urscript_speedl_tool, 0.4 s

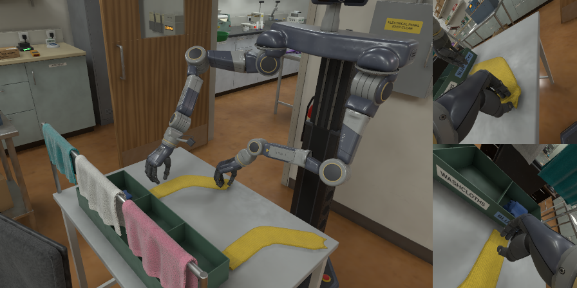R -193 716 1059, 1 100 1, -73 2 -68, 22, tips 15 28 124, 21 65 126, 4 65 126, -13 66 122, -28 68 109. L 63 778 1138, -6 100 2, 97 6 -22, 13, tips 15 -28 125, 21 -54 126, 4 -57 125, -13 -57 122, -28 -60 109. Base. Camera 794, 2 46 89, 100 -4 0

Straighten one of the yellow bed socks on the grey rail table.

speedl(in_tool([0.000, 0.000, 0.000, 0.00, 0.00, 0.00]), a=5) # right
rq_move(196) # right
set_thumb([0.000, 0.000, 0.000]) # right
set_index([0.000, 0.000, 0.000]) # right
set_middle([0.000, 0.000, 0.000]) # right
set_ring([0.000, 0.000, 0.000]) # right
set_little([0.000, 0.000, 0.000]) # right
speedl(in_tool([0.002, -0.008, 0.000, 0.00, 0.00, 0.00]), a=5) # left
rq_move(255) # left
set_thumb([-0.001, -0.017, 0.000]) # left
set_index([0.000, 0.012, -0.002]) # left
set_middle([0.000, 0.016, 0.000]) # left
set_ring([0.000, 0.018, 0.000]) # left
set_little([-0.001, 0.020, 0.000]) # left
set_base([0.000, 0.000, 0.000])
